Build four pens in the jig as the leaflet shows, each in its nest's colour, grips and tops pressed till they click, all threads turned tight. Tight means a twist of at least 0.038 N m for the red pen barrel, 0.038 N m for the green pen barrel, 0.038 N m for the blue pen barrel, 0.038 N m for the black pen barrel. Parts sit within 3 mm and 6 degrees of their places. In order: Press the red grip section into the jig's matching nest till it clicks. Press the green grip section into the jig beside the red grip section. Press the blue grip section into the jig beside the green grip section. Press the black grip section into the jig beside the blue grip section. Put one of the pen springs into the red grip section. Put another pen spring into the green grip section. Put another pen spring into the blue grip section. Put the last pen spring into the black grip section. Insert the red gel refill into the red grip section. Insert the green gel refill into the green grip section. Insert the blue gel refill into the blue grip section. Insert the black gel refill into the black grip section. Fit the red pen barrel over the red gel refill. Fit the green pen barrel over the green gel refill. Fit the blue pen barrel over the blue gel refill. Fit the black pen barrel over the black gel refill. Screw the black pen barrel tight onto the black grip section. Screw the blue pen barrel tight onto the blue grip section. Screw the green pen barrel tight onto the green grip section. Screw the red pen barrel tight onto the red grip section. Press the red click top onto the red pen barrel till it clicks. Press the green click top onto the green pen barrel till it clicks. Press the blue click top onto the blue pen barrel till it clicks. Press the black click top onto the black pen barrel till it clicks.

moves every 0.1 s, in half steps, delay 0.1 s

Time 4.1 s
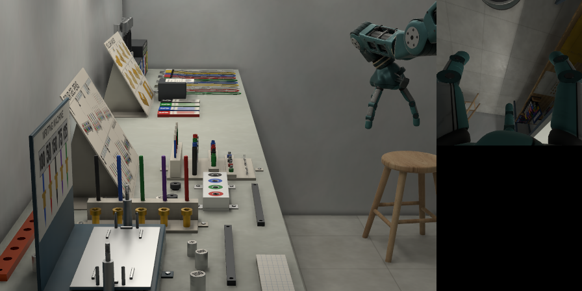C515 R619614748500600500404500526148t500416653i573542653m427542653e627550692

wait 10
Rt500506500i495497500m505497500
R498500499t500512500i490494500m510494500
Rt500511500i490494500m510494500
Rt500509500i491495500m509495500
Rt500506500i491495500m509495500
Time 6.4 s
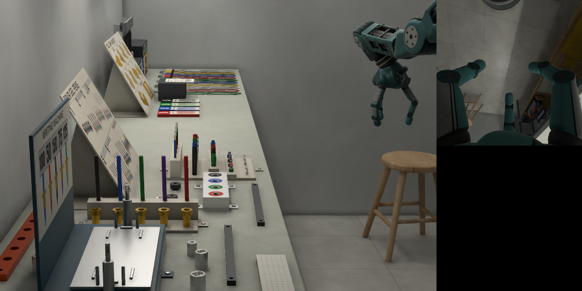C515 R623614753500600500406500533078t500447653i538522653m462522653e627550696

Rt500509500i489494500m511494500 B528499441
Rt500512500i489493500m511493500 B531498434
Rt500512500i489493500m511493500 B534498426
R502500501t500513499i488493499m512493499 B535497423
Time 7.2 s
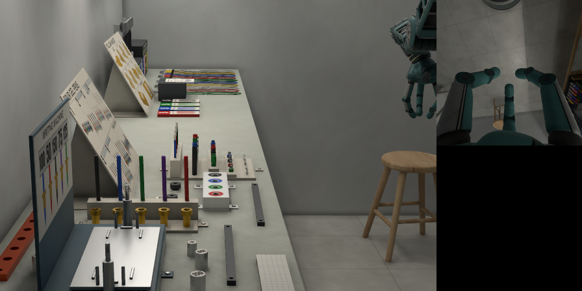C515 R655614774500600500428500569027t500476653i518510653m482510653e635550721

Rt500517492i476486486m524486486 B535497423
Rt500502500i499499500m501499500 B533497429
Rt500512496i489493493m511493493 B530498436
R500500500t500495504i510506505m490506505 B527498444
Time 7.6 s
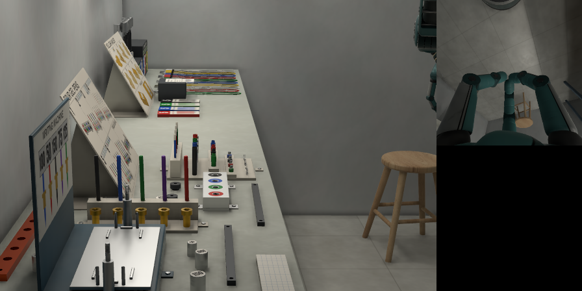C515 R674614779500600500444500583005t500485650i508504649m492504649e643550731

B523499452
Ri509505504m491505504 B518499462
R498498499 B512499473
B507499484
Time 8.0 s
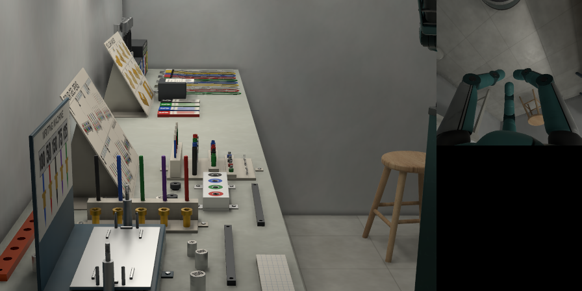C515 R684614781500600500454500589020t500482652i516509652m484509652e648550737

R499498498
hold
hold
hold
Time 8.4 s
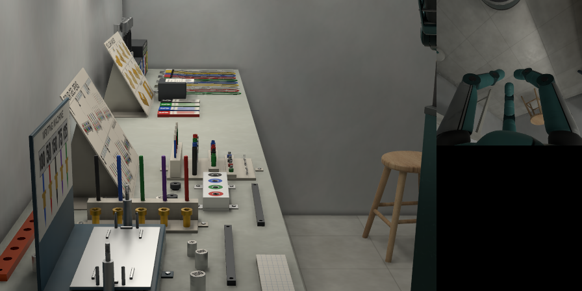C515 R684614781500600500455500589021t500481652i516509652m484509652e648550737

hold
R492500506500496500500 B500500500
R483500510501492502500
R468498520501486502500
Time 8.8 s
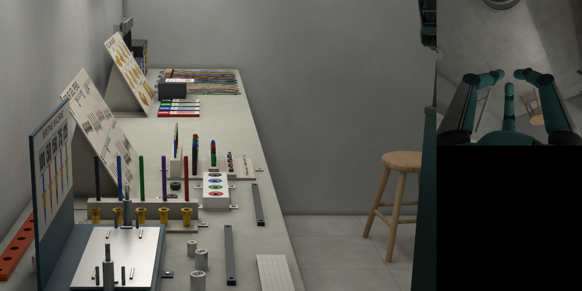C515 R683614782499600500452500588021t500481652i516509652m484509652e647550737

R453496531503478505500
R431496544505468505500
R413496547504460507500
R396496551504454507500
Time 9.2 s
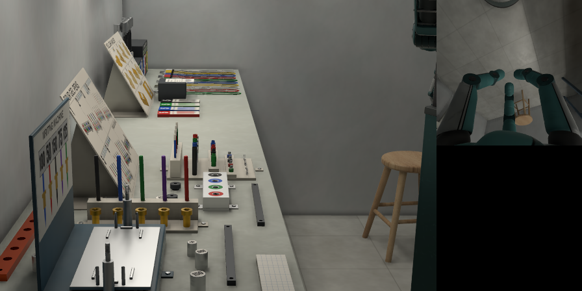C515 R669613790495600502435495576021t500481652i516509652m484509652e640551739

R385492550504452509500
R381492545504450509500
R378490538504448507500
R374492529504446507500
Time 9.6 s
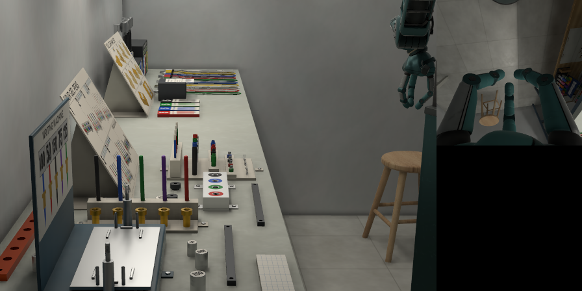C515 R648612798490599502415490552021t500481652i516509652m484509652e631551741

R374492525504446507500
R374492516504448509500
R373490510502448507500
R373490502503446505500
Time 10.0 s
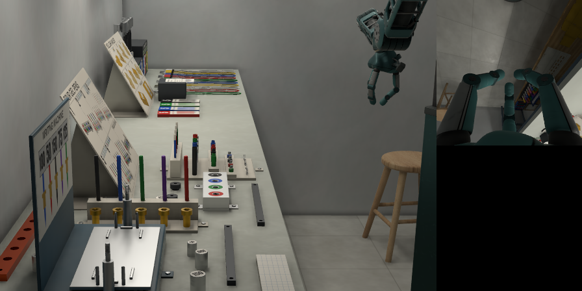C515 R618610803484599498402484512021t500481652i516509652m484509652e615553740

R371488497503446505500
R371490487503446505500
R375488481503446505500
R375490473501444504500
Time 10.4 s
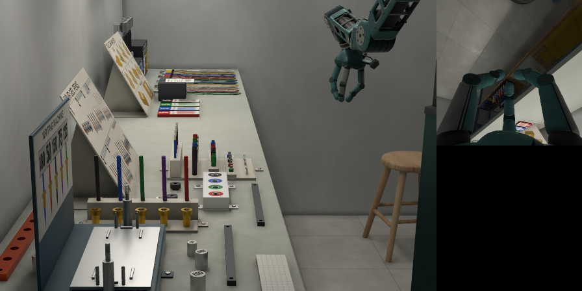C515 R592608801483598493405482473021t500481652i516509652m484509652e603555737

R376488469501444502500
R378488461503444503500
R380488454503444503500
R382488446504442501500
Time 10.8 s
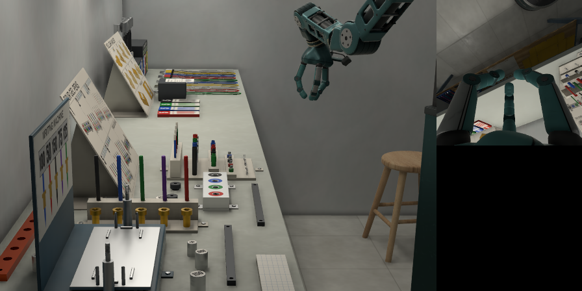C515 R569606794485598489421481441021t500481652i516509652m484509652e595555733

R385486443504442501500
R388486437506444502500
R392486430506444502500
R396486425506442500500
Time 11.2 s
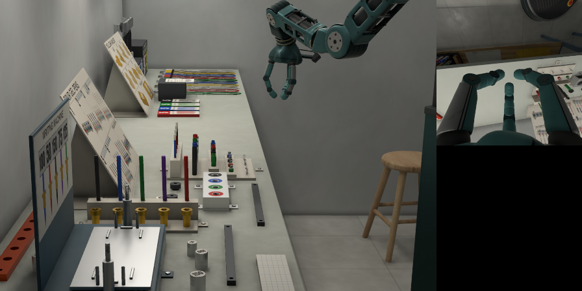C515 R543602780491599487456484411021t500481652i516509652m484509652e582557723

R399484420506442500500
R403484414506442500500
R408484410506444500500
R413484407508444500500
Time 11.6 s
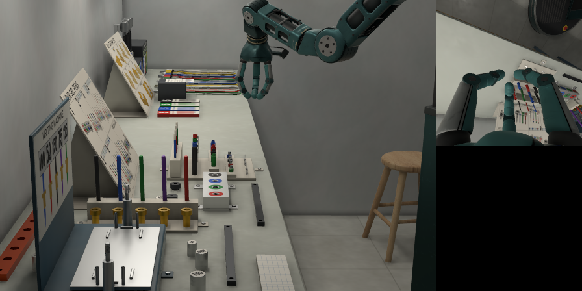C515 R523599763497599490496489401021t500481652i516509652m484509652e574558713

R418484404510444501500
R426484404510446501500
R437484411508452500500
R450486425508460502500
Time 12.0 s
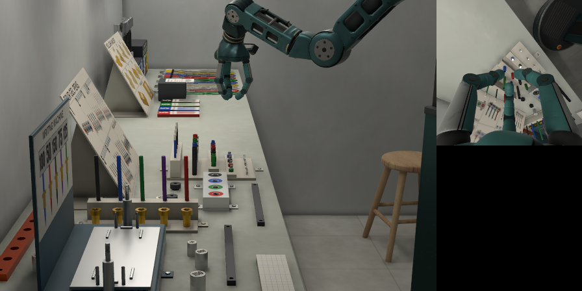C515 R507596744500600496534496406021t500481652i516509652m484509652e569559703

R462490440506468502500
R476494458504478501500
R486496476502488501500
R494498490
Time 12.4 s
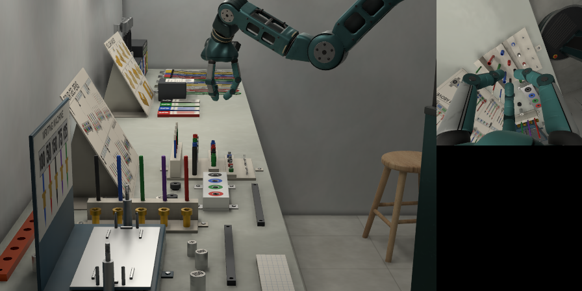C515 R501594734500600500549500413021t500481652i516509652m484509652e568559698

R499498498500498500500
hold
hold
R500502500
R500510500e500510500
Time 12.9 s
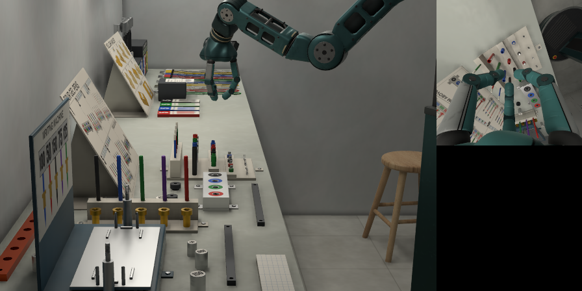C515 R501594734500600500550500414021t500481652i516509652m484509652e568559697

R500524500e500524500
R502540501e502540501
R500552500e502546499
R500554500e502548499
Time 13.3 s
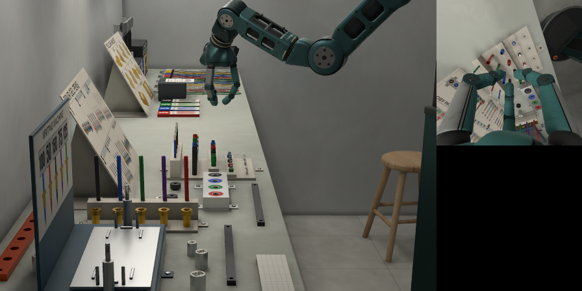C515 R501600734500600500550500414021t500481652i516509652m484509652e568566697

R500548500e502546501
R500546500e502546501
R500544500e500544500
R500542500e500544500
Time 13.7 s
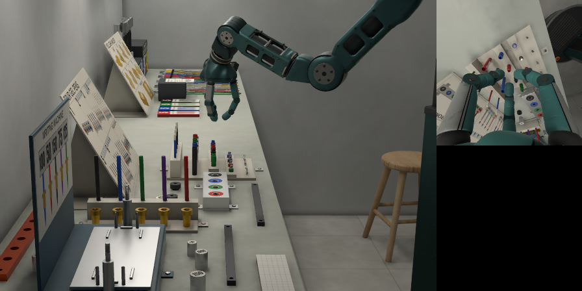C515 R501611734500600500550500414021t500481652i516509652m484509652e568576697

R500534500e498542501
R500520500e498532501
hold
hold
